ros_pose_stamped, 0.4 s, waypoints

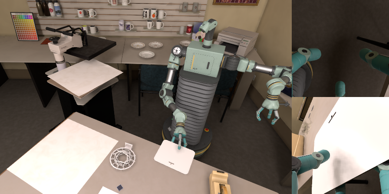R 675 28 1, 89 23 -39, -38 -10 -92, 39, tips 0 -28 147, 24 14 147, -24 14 147. L 354 515 199, 20 17 -96, 74 62 26, 70, tips 0 43 147, 38 -22 147, -37 -22 147. Base. Camera 1490 121 1054, -73 -31 -61, -41 91 2
right_pose: {position: {x: 0.6750, y: 0.0281, z: 0.0007}, orientation: {x: -0.661, y: 0.509, z: -0.338, w: 0.437}}
right_gripper: {position: 0.0395}
right_thumb: {thumb_x: 0.0000, thumb_y: -0.0279, thumb_z: 0.1466}
right_index: {index_x: 0.0238, index_y: 0.0138, index_z: 0.1467}
right_middle: {middle_x: -0.0240, middle_y: 0.0141, middle_z: 0.1467}
left_pose: {position: {x: 0.3537, y: 0.5152, z: 0.1988}, orientation: {x: 0.418, y: 0.899, z: 0.120, w: 0.056}}
left_gripper: {position: 0.0702}
left_thumb: {thumb_x: 0.0000, thumb_y: 0.0426, thumb_z: 0.1471}
left_index: {index_x: 0.0375, index_y: -0.0218, index_z: 0.1467}
left_middle: {middle_x: -0.0373, middle_y: -0.0220, middle_z: 0.1468}
base: {forward: 0.0000, left: 0.0000, turn_left: 0.000}

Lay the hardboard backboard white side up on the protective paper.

right_pose: {position: {x: 0.6752, y: 0.0281, z: 0.0018}, orientation: {x: -0.660, y: 0.509, z: -0.338, w: 0.437}}
right_gripper: {position: 0.0303}
right_thumb: {thumb_x: 0.0000, thumb_y: -0.0229, thumb_z: 0.1466}
right_index: {index_x: 0.0197, index_y: 0.0111, index_z: 0.1467}
right_middle: {middle_x: -0.0200, middle_y: 0.0111, middle_z: 0.1467}
left_pose: {position: {x: 0.3538, y: 0.5153, z: 0.1988}, orientation: {x: 0.418, y: 0.899, z: 0.120, w: 0.055}}
left_gripper: {position: 0.0700}
left_thumb: {thumb_x: 0.0000, thumb_y: 0.0427, thumb_z: 0.1471}
left_index: {index_x: 0.0373, index_y: -0.0215, index_z: 0.1466}
left_middle: {middle_x: -0.0373, middle_y: -0.0227, middle_z: 0.1468}
base: {forward: 0.0001, left: -0.0001, turn_left: 0.000}
